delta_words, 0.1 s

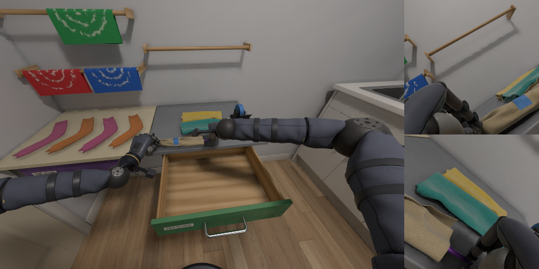R 48 438 499, -3 98 21, -13 -21 97, 0, tips 15 41 124, 17 51 126, 6 45 63, -10 43 56, -22 42 51. L -209 420 458, 19 64 74, -10 77 -63, 0, tips 14 -43 124, 22 -50 125, 4 -53 126, -12 -48 121, -28 -49 109. Base. Head 0 39. Camera 1256, 0 63 78, 100 0 0

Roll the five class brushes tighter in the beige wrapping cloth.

R right 6 away 1t501511496i502487495m500500500r500500500l501500500 L right 0t502491497i499505498m500504498r500500500 B500500500
